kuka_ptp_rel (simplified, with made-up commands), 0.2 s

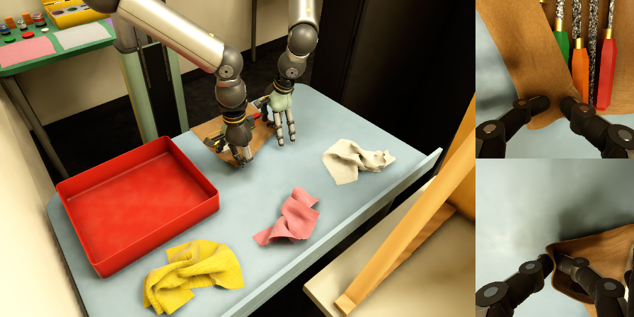R joints 69 6 -115 56 -51 -5 -37, 567 -43 43, 7 6 -100, -100 0 -7, 0, tips 0 -9 146, 23 84 143, 0 6 148, -23 78 145. L joints 62 19 -100 60 -69 0 128, 472 139 42, -27 -8 -96, -96 5 27, 8, tips 0 14 145, 23 -101 130, 0 -12 147, -23 -102 129. Torso joints 914. Base. Camera 1103 -440 714, -58 41 -70, 60 80 -2

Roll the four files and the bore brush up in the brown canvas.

L: PTP_REL {A1 -0.03, A2 0.21, A3 0.08, A4 0.45, A5 -0.03, A6 -0.17, A7 0.20}
L: GRIP(11.6)
L: SET_thumb({thumb_x 0.0, thumb_y 1.2, thumb_z 0.0})
L: SET_middle({middle_x 0.0, middle_y -1.4, middle_z 0.0})
